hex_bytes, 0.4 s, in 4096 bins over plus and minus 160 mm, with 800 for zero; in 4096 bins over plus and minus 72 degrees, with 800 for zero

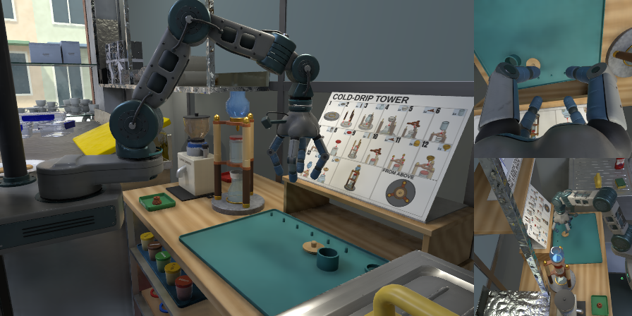R 158 234 850, -1 100 0, 36 0 93, 71, tips 0 -45 157, 45 0 157, 0 45 158, -45 0 158. Base. Camera 1192, 0 23 97, 100 0 0

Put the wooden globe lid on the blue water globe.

5FA668BD08097FB86C8E1800800800800800800800800800800800800800800800
